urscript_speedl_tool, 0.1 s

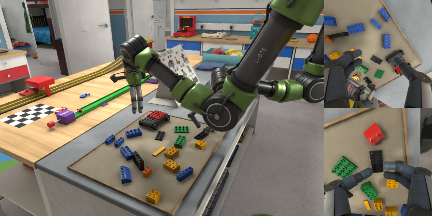R 154 491 857, 0 100 0, 74 0 -67, 21, tips 0 -19 129, 12 18 130, -12 18 130. L -113 365 844, -1 100 0, -23 0 97, 72, tips 0 45 145, 12 -44 147, -12 -44 147. Base. Camera 533, -1 41 91, 100 3 0

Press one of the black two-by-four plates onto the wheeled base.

speedl(in_tool([0.001, 0.002, 0.068, 0.00, 0.00, 0.00]), a=5) # right
rq_move(214) # right
set_thumb([0.000, 0.000, 0.000]) # right
set_index([0.000, 0.000, 0.000]) # right
set_middle([0.000, 0.000, 0.000]) # right
speedl(in_tool([0.000, 0.000, 0.000, 0.00, 0.00, 0.00]), a=5) # left
rq_move(110) # left
set_thumb([0.000, 0.000, 0.000]) # left
set_index([0.000, 0.000, 0.000]) # left
set_middle([0.000, 0.000, 0.000]) # left
set_base([0.000, 0.000, 0.00])
